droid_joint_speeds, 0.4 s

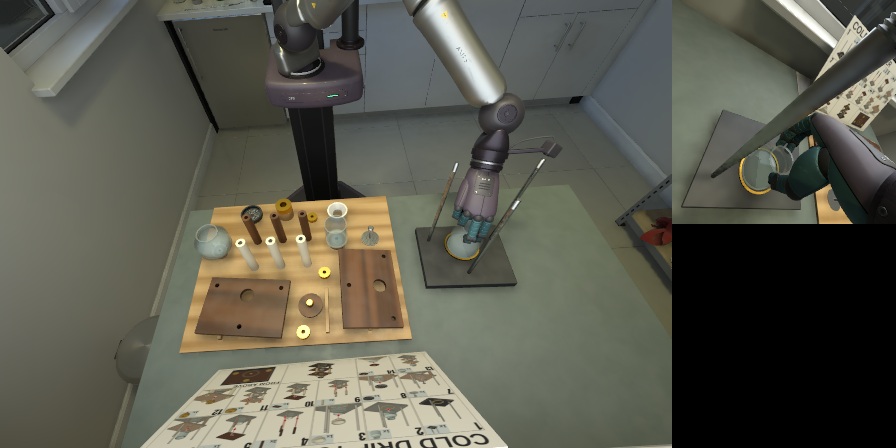R joints -45 56 -3 70 -46 45 95, 592 376 99, 1 0 -100, 94 -34 1, 34, tips 15 21 124, 24 70 126, 6 70 125, -10 43 56, -22 41 51. Torso joints 762. Base. Camera 955 91 662, -58 -2 -82, 4 100 -5

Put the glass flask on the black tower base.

[0.00, 0.01, 0.00, -0.01, 0.00, 0.00, 0.00, 0.53, -0.006, -0.071, 0.015, 0.004, 0.047, 0.008, 0.000, 0.040, 0.010, 0.000, 0.000, 0.000, 0.000, 0.000, 0.000, 0.000, 0.000, 0.000, 0.000]
